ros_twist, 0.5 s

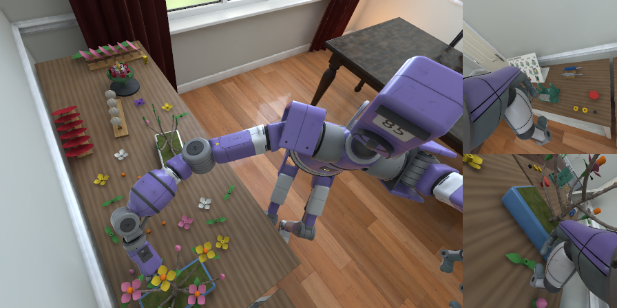R 540 -512 38, 26 -7 -96, 44 90 5, 9, tips 17 30 107, 18 64 108, 6 43 74, -10 40 66. L 456 72 507, 0 0 -100, -100 0 0, 26, tips 16 -18 107, 16 -75 107, 6 -43 74, -10 -40 66. Base. Camera 601 -315 923, -56 -7 -83, -27 96 11

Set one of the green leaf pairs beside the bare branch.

right_twist: {linear: {x: -0.003, y: 0.010, z: -0.045}, angular: {x: 0.00, y: 0.00, z: 0.00}}
right_gripper: {position: 0.009}
right_thumb: {thumb_x: 0.000, thumb_y: 0.000, thumb_z: 0.000}
right_index: {index_x: 0.000, index_y: 0.000, index_z: 0.000}
right_middle: {middle_x: 0.000, middle_y: 0.000, middle_z: 0.000}
right_ring: {ring_x: 0.000, ring_y: 0.000, ring_z: 0.000}
left_twist: {linear: {x: 0.000, y: 0.000, z: 0.000}, angular: {x: 0.00, y: 0.00, z: 0.00}}
left_gripper: {position: 0.026}
left_thumb: {thumb_x: 0.000, thumb_y: 0.000, thumb_z: 0.000}
left_index: {index_x: 0.000, index_y: 0.000, index_z: 0.000}
left_middle: {middle_x: 0.000, middle_y: 0.000, middle_z: 0.000}
left_ring: {ring_x: 0.000, ring_y: 0.000, ring_z: 0.000}
cmd_vel: {linear: {x: 0.000, y: 0.000}, angular: {z: 0.000}}
